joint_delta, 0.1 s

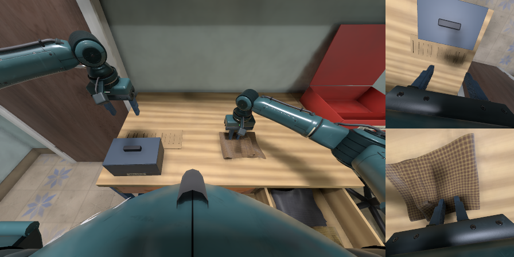R joints 60 37 -72 87 66 -88 47, 496 -191 796, 0 0 -100, -1 100 0, 23. L joints 98 53 -94 106 91 -87 53, 471 239 975, 10 0 -99, 0 100 0, 73. Torso joints 372. Base. Head 0 49. Camera 107 0 1297, 66 0 -75, 0 -100 0

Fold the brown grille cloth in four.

R499506501502500502496503 B500500500
